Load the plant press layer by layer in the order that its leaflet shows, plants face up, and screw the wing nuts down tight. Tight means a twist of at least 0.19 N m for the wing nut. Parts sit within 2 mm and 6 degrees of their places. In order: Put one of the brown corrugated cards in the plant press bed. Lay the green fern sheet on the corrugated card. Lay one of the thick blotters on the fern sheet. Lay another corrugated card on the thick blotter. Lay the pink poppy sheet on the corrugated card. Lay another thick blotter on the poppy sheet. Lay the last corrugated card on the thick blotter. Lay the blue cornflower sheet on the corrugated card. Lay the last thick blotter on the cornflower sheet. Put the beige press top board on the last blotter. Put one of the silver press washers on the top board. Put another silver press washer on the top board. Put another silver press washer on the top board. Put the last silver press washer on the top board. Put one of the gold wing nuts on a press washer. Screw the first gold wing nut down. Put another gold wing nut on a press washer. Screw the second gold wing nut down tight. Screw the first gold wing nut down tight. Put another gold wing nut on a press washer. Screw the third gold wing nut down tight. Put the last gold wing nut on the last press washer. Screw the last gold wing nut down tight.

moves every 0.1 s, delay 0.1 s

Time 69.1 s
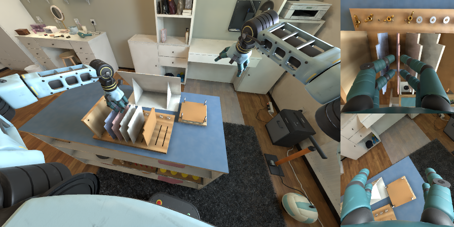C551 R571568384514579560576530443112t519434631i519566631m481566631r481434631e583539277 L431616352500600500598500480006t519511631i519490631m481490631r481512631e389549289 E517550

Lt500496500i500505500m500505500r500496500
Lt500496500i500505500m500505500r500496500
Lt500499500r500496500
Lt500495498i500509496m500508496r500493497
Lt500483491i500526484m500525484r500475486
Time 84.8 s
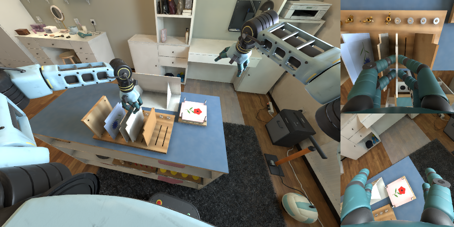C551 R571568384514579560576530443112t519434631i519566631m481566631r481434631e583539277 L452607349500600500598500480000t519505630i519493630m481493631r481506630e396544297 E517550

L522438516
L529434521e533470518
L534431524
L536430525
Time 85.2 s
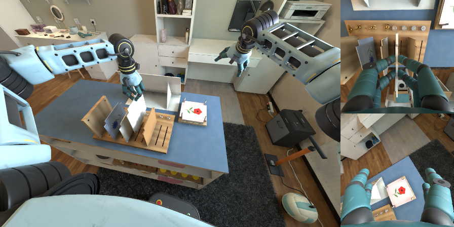C551 R571569384514579560576530443112t519434631i519566631m481566631r481434631e583539277 L459588355500600500598500480000t519505630i519493630m481493631r481506630e404536301 E517550

L536430525
L536431525501499500500
L536439521503497499500
L538451515506492498500
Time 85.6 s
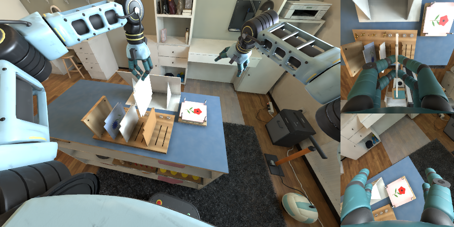C551 R571569384514579560576530443112t519434631i519566631m481566631r481434631e583539277 L472564364500600500598500481000t519505630i519493630m481493631r481506630e421527307 E517550

L540470505511486497500
L542491495517478495500t500473482e510485495
L543509487521472492500
L544522480523468489500
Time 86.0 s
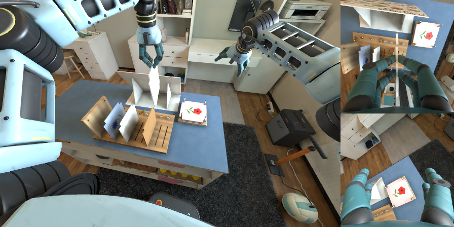C551 R571568384514579560576530443112t519434631i519566631m481566631r481434631e583539277 L484559365502599516600497501000t519506630i519493630m481493631r481506630e426522306 E517550

L545529477524467485500
L546533475524466482500
L546533475524467479500
L546534475523468476500
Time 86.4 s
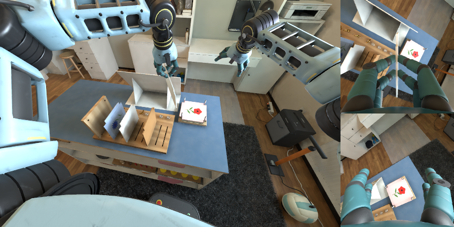C551 R571568384514579560576530443112t519434631i519566631m481566631r481434631e583539277 L500569358507588547589473537000t519506630i519493630m481493631r481506630e424520305 E517550

L546535476523470474500
L545537477522472473500
L543543483521475472500
L539550491519478471500
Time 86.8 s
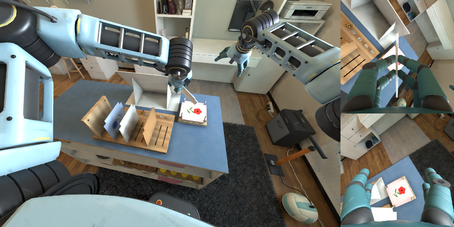C551 R571568384514579560576530443112t519434631i519566631m481566631r481434631e583539277 L513579354511573568565443550000t519506630i519493630m481493631r481506630e434519307 E517550

L535559502518481471500e548530519
L531567512517483471500e549543520
L528572518517486472500
L525573520516488473500
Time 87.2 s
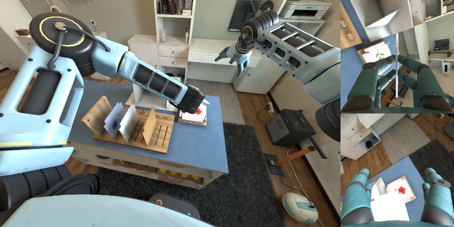C551 R571569384514579560576530443112t519434631i519566631m481566631r481434631e583539277 L524598357514554583533418547000t519506630i519493630m481493631r481506630e450531313 E517550

L521565518514491476500
L515551513510493481500
L509533508507496487500
L504518503
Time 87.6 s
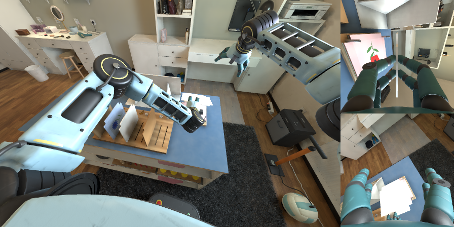C551 R571569384514579560576530443112t519434631i519566631m481566631r481434631e583539277 L530616363517538591508408538000t519505630i519493630m481493631r481506630e459549315 E517550

L500508501
hold
Lt500474483i500541464m500541463
hold
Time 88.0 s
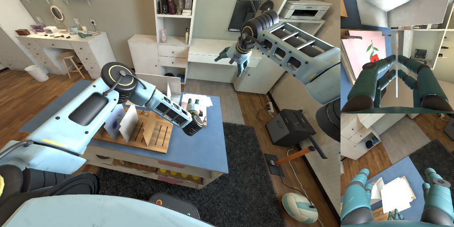C551 R571569384514579560576530443112t519434631i519566631m481566631r481434631e583539277 L530618363517537591507407537000t519506630i519493630m481493631r481506630e460552315 E517550

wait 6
L499501500
hold
hold
L499500499
hold
hold
hold
L498504499500501503500t500478487i500536471m500537470r500465472e502494499
L496508499500503505500t500481490i500533476m500533475r500469477e503495499
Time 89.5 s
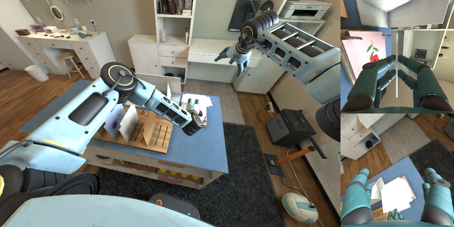C551 R571569384514579560576530443112t519434631i519566631m481566631r481434631e583539277 L530618363517538591508407537000t519506630i519493630m481493631r481506630e460551315 E517550

L496512499500503506500t500484492i500530480m500530479r500472481e503497499
L496514499500503506500t500485493i500528482m500528481r500474483e500502500
L497514499t500486493i500526483m500527482r500476484e501505500
L498512499t500487494i500525485m500525484r500477486
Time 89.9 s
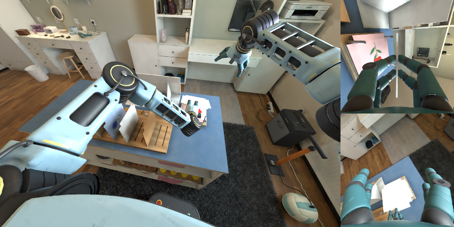C551 R571569384514579560576530443112t519434631i519566631m481566631r481434631e583539277 L529622363518539590515408537000t519507631i519493630m481493630r481507630e461552315 E517550

L499509499i500524486m500524485r500477486
L500506499t500488494i500523486r500478486
L501505499i500522487m500523486r500478487
L503504499
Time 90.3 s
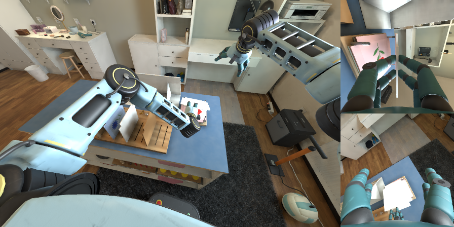C551 R571568384514579560576530443112t519434631i519566631m481566631r481434631e583539277 L529624363518539590515408537000t519507631i519493630m481493630r481507630e461553315 E517550

L502507499
L501510499t500488495m500522487r500479488
L499514499
L498516500i500521488
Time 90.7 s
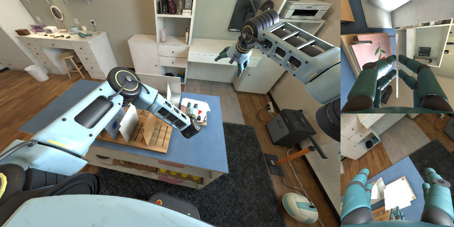C551 R571568384514579560576530443112t519434631i519566631m481566631r481434631e583539277 L529627363518539590515408537000t519507631i519493630m481493631r481507631e463555315 E517550

L497518500500501500500
L497519500
L498519499
L498519497499500500500
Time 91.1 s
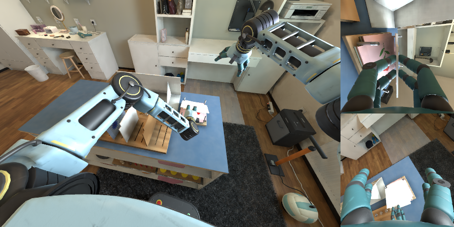C551 R571568384514579560576530443112t519434631i519566631m481566631r481434631e583539277 L529633363518539590515408537000t519507631i519493630m481493630r481507631e463559314 E517550

L499518496
L499516496498499501500
L499513497
L500509498
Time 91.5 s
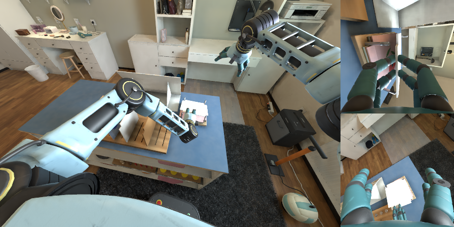C551 R571568384514579560576530443112t519434631i519566631m481566631r481434631e583539277 L529637363517540590515409538000t519506631i519492631m481493631r481507630e464563314 E517550

L501506498500499500500
L503505498500498499500
L502507499499497496500e504503498
L501512499498497493500e503506498
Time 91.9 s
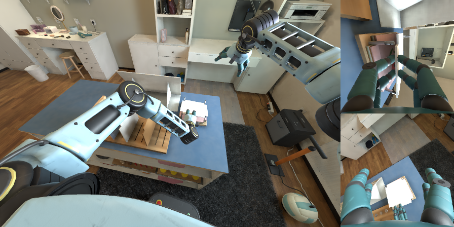C551 R571568384514579560576530443112t519434631i519566631m481566631r481434631e583539277 L529640362516540590512409539000t519506631i519492631m481493631r481507630e465565313 E517550

L499517498497498494500
L498521498
L498516498498501499500
Lt499489495i500523486r500480489
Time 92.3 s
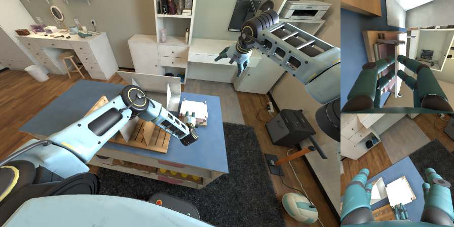C551 R571569384514579560576530443112t519434631i519566631m481566631r481434631e583539277 L529645362517541590508409541000t519506631i519492631m481492631r481506630e466569312 E517550

L499504499
hold
hold
hold
Lt500495498i500512494m500512494r500490495
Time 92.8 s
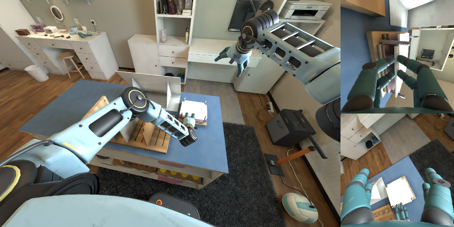C551 R571568384514579560576530443112t519434631i519566631m481566631r481434631e583539277 L529646362518542589509409541000t518506631i519491631m481491631r481506630e466569312 E517550

Lt501500500i500501500m500500499r500499500
Lt500502500i500498500m500498500r500502500
Lt500504500i500497500m500497500r500504500
Lt500508500i500495499m500495499r500508500
Lt500508500i500495499r500508501
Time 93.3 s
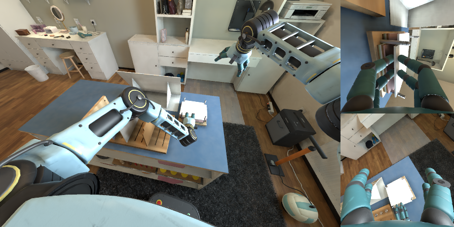C551 R571569384514579560576530443112t519434631i519566631m481566631r481434631e583539277 L529646362518542589509409541010t519512631i519486631m481486631r481512630e466569312 E517550

Lt500505501i500497500r500505501
Li500499500m500499500
hold
Lt500499500
L499501498i500499500
L499501495
L497500490e501494501
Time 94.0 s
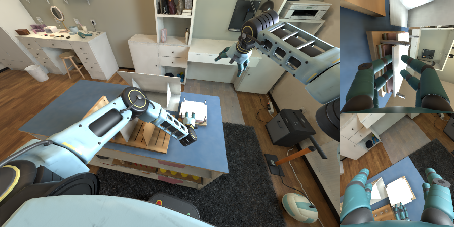C551 R571568384514579560576530443112t519434631i519566631m481566631r481434631e583539277 L529646362518542589509409541014t519515631i519485631m481485631r481515631e466569312 E517550

L496498484
L492490477498501504500t500503499i500496500m500497500r500503500
L487479471495504509500t500503500i500497500
L481465467491508517500i500499500m500498500
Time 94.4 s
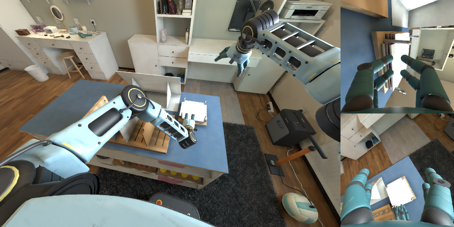C551 R571568384514579560576530443112t519434631i519566631m481566631r481434631e583539277 L527643355517544588512410543019t519517631i519482631m481483631r481517631e464565313 E517550

L474453466487513525500t500501500e473430509
L470445467483517531500
L467442468481521533500
L465444471480523533500e449427491
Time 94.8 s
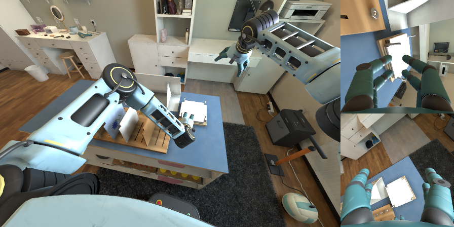C551 R571569384514579560576530443112t519434631i519566631m481566631r481434631e583539277 L519630346516560579540423550020t519518631i519482631m481482631r481518631e455542315 E517550

L462448475479525531500e442440486
L460454482479527529500e435458485
L457461489478529527500e432473483
L455467496477531524500
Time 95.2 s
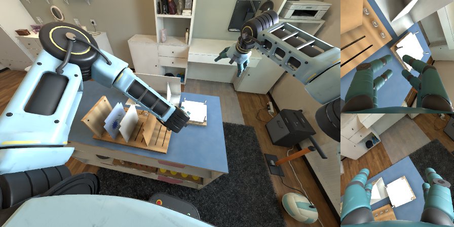C551 R571569384514579560576530443112t519434631i519566631m481566631r481434631e583539277 L507614338511580559575455548020t519518631i519482631m481482631r481518631e436527311 E517550

L453473501477533522500
L452479505476534519500e443508485
L450485509476535517500e451517488
L448493513476535514500
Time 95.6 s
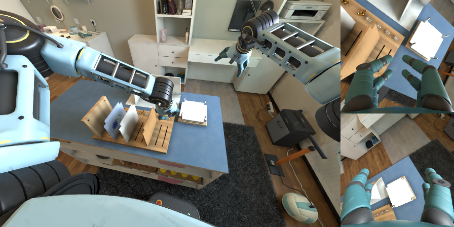C551 R571569384514579560576530443112t519434631i519566631m481566631r481434631e583539277 L492606338506594534596485524020t519518631i519482631m481482631r481518631e417528306 E517550

L447500517476535512500
L453504516479530509500
L463505513483523506500
L476503508489515503500
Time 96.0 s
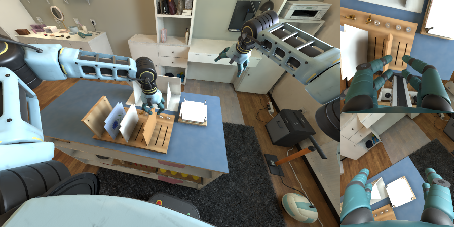C551 R571569384514579560576530443112t519434631i519566631m481566631r481434631e583539277 L475605343501600505599500487020t519518631i519482631m481482631r481518631e409534304 E517550

L488502504
hold
hold
hold
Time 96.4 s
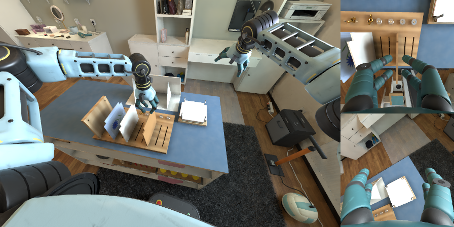C551 R571569384514579560576530443112t519434631i519566631m481566631r481434631e583539277 L471606344500600500598500480020t519518631i519482631m481482631r481518631e408535304 E517550

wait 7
L501500498
hold
hold
hold
L500504499
L500507499
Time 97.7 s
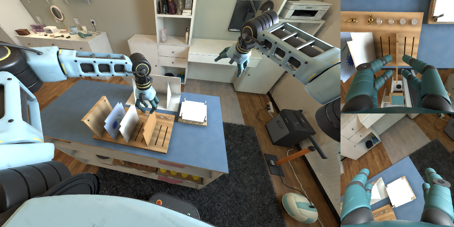C551 R571569384514579560576530443112t519434631i519566631m481566631r481434631e583539277 L471606344500600500598500480020t519518631i519482631m481482631r481518631e408535304 E517550

L500514498
L501520498t500495500i500505500m500505500r500495500
L501524498
L501525498t500495500i500505500m500505500r500495500e502512505
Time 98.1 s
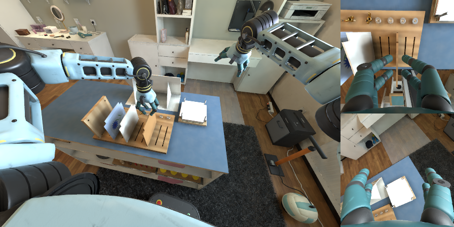C551 R571569384514579560576530443112t519434631i519566631m481566631r481434631e583539277 L472611344500600500598500480013t519514631i519485631m481485631r481515631e409537305 E517550

L500520498t500495500i500505500m500505500r500495500e501512504
L500515499501501500500t500495500i500505500m500505500r500495500
Lt500495500i500505500m500505500r500495500
Lt500495500i500505500m500505500r500495500
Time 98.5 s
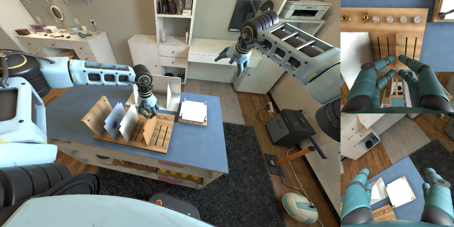C551 R571569384514579560576530443112t519434631i519566631m481566631r481434631e583539277 L472617344500600500598500480003t519509631i519490631m481490631r481510631e409540306 E517550

L500502498500500500500t500499500i500501500m500501500r500499500
Lt500488494i500519490m500518491r500482491
L500502499t500477486i500534476m500534477r500467477
Lt500471478i500542463m500542463r500459464
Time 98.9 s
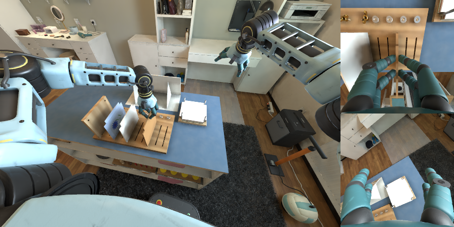C551 R571569384514579560576530443112t519434631i519566631m481566631r481434631e583539277 L471617344500600500598500480000t519507630i519492631m481492631r481507630e409540306 E517550

L501498499t500472479m500541464r500460465
L501493498t500472480i500541464
L502483499501499500500m500540465
L503473499502498500500
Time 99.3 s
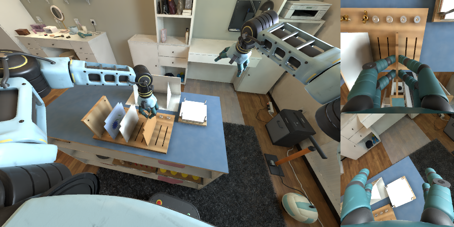C551 R571569384514579560576530443112t519434631i519566631m481566631r481434631e583539277 L472615344500600500598500480000t519506630i519492630m481493630r481507630e409539305 E517550

L512464499505494499500
L524460499509487497500
L538459498515479495500
L550460499519472492500e524472503
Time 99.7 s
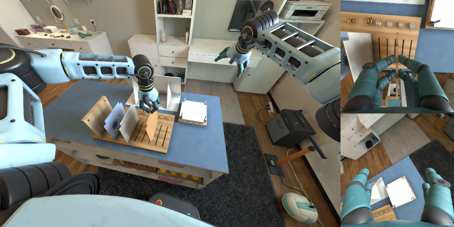C551 R571569384514579560576530443112t519434631i519566631m481566631r481434631e583539277 L478603344502600509600499491000t519506630i519492630m481493630r481507630e410535305 E517550

L558461499523468489500
L563463499524466486500
L563464499524466483500
L561467499523467480500
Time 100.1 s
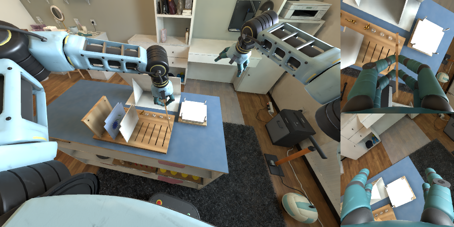C551 R571569384514579560576530443112t519434631i519566631m481566631r481434631e583539277 L497590345506593536595485526000t519506630i519492630m481493630r481507630e421525306 E517550

L556474499523469477500
L548485500523470475500
L538498502522472473500t500473481e535492502
L529511503522473471500
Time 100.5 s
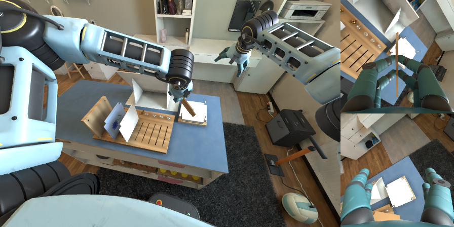C551 R571569384514579560576530443112t519434631i519566631m481566631r481434631e583539277 L514584347511576563571449549000t519506630i519492630m481493630r481507630e434520307 E517550

L522524506521476470500
L519534510520478470500
L520544516517482471500
L521553522515485473500
